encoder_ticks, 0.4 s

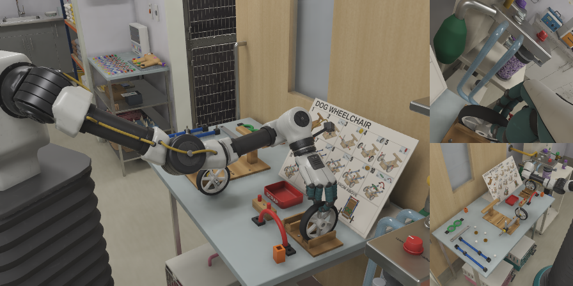R joints 41 37 47 -10 -96 93, 415 -666 128, 0 0 -100, -51 -86 0, 15, tips 15 31 124, 24 61 125, 6 61 125, -10 40 63, -21 39 57. Torso joints 436. Base. Camera -473 -964 734, 74 52 -42, 56 -83 -5
2512,2469,2579,1933,952,3106,15,15,31,124,24,61,125,6,61,125,-10,40,63,-21,39,57,436,0,0,2048

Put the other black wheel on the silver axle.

2524,2484,2620,1935,904,3082,0,17,48,119,23,53,122,6,52,121,-10,40,60,-20,39,55,436,0,0,2048
